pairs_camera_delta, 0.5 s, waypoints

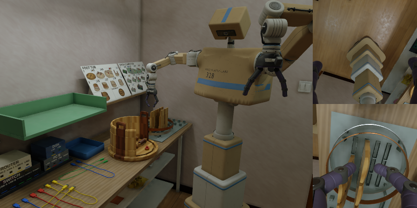R -40 12 1859, -2 97 24, -94 -10 33, 26, tips 0 -21 146, 0 21 147. L 416 -43 873, -2 97 24, -100 -3 4, 126, tips 0 75 146, 0 -74 147. Base. Camera 716, 2 -97 -24

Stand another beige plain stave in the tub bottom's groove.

R: position x=+9 y=+20 z=+43 rotation rx=+0.0 ry=+8.2 rz=+2.4 grip=-1 thumb thumb_x=+0 thumb_y=-1 thumb_z=+0 index index_x=+0 index_y=+0 index_z=+0 | L: position x=-1 y=+0 z=+0 rotation rx=+0.0 ry=+0.0 rz=+0.0 | base forward=+0 left=+0 turn_left=+0.0
